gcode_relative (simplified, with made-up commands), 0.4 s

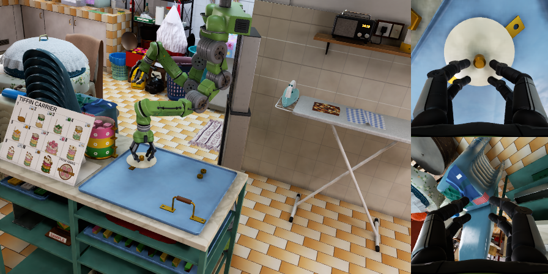R 517 -266 992, 52 -9 -85, -39 86 -33, 35, tips 18 -26 147, 18 25 146, -18 25 146, -18 -26 146. L 362 434 854, -1 -1 -100, -93 -37 1, 34, tips 18 25 147, 18 -25 146, -18 -25 146, -18 25 147. Base. Camera 183 1927 1761, -6 -89 -46, -99 1 11

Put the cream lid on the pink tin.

T1 G91 G1 X0.0 Y0.0 Z0.0 A0.0 B0.0 C0.0 S35.6
T2 G91 G1 X0.3 Y0.3 Z-7.8 A0.0 B0.0 C0.0 S15.8
T2 M100 (thumb) 0.0 -10.4 -2.7
T2 M100 (index) 0.0 12.4 -3.0
T2 M100 (middle) 0.0 12.7 -2.7
T2 M100 (ring) 0.0 -13.3 -3.6
